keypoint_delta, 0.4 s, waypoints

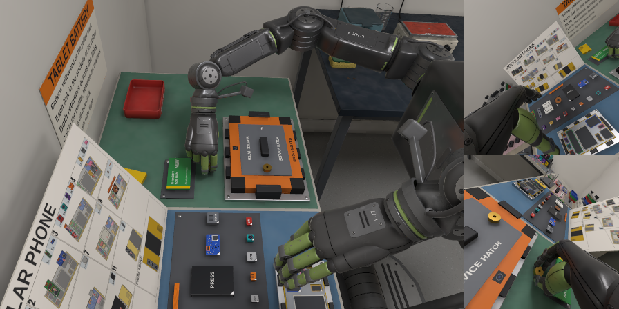R -13 699 622, 0 100 0, 3 0 -100, 12, tips 14 32 124, 25 58 126, 6 59 125, -10 43 56, -22 42 51. L 159 463 245, 0 100 0, 100 0 3, 96, tips 15 12 123, 21 -106 124, 4 -106 125, -13 -107 122, -28 -104 102. Base. Camera 710, 5 73 69, 100 -7 0

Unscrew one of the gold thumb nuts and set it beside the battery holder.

R500503500501500487501500510t503519493i496487495m500493497r500500500l500500500 L500500501501500498501500498 B500499500
